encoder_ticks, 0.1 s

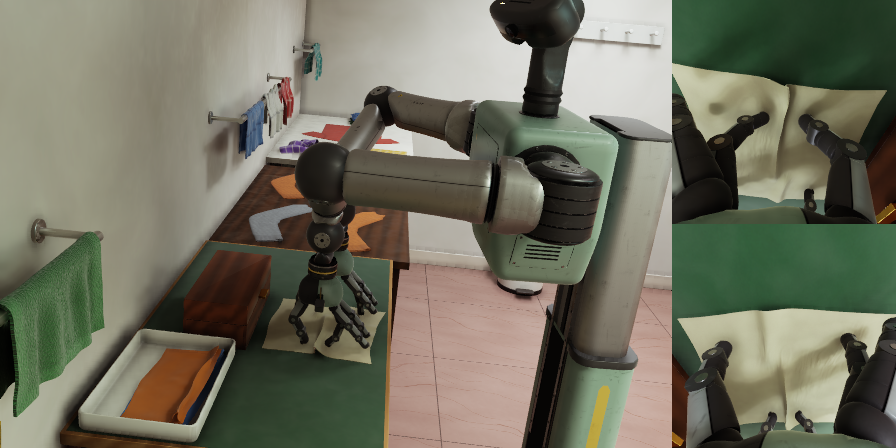R joints 94 56 -122 124 -64 -14 -21, 386 -270 16, 1 1 -100, -100 8 -1, 126, tips 0 -72 145, 23 103 129, 0 74 146, -23 103 129. L joints 91 -9 -115 90 -65 1 5, 409 -103 18, 0 0 -100, 100 -7 0, 34, tips 0 26 145, 23 -103 129, 0 -25 147, -23 -102 129. Torso joints 738. Base. Camera 403 1212 733, -1 -94 -33, -100 -2 8
3117,2684,660,3462,1325,1888,1810,126,0,-72,145,23,103,129,0,74,146,-23,103,129,3086,1949,745,3074,1304,2057,2101,34,0,26,145,23,-103,129,0,-25,147,-23,-102,129,738,0,0,2048

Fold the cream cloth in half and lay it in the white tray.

3114,2686,657,3465,1328,1880,1809,113,0,-63,147,23,99,133,0,63,150,-23,100,132,3084,1949,743,3072,1305,2057,2100,35,0,27,145,23,-103,129,0,-26,147,-23,-102,130,737,0,0,2048
